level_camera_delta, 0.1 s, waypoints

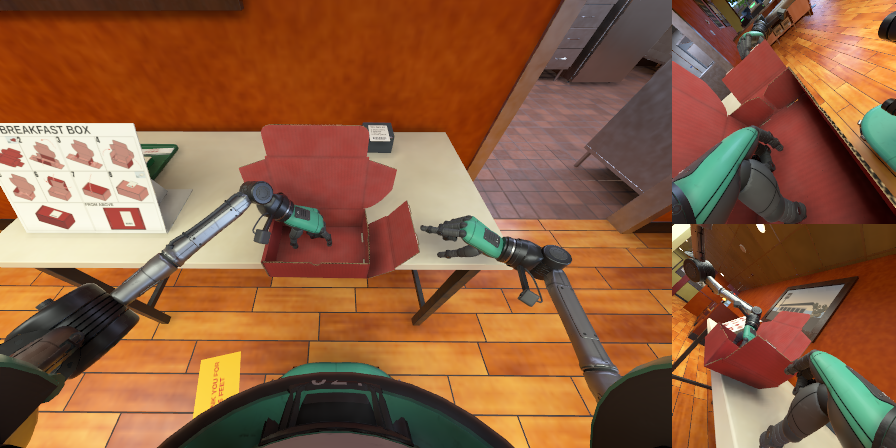R 249 473 316, -66 66 36, -58 -76 30, 60, tips 15 -6 125, 15 96 127, 6 43 74, -10 40 66, -21 39 60. L -67 532 346, 0 100 0, -100 0 -7, 55, tips 15 1 124, 15 -94 125, 6 -44 74, -10 -41 66, -21 -39 60. Base. Head 0 48. Camera 1349, 0 79 62, 100 0 0

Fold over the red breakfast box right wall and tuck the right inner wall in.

R485500505500500500483t500517500i500491499m500500500r501500499l500500500 L497515496500500497496t506497501i500500501m500501499r500500500l500500499 B500500500 E502500
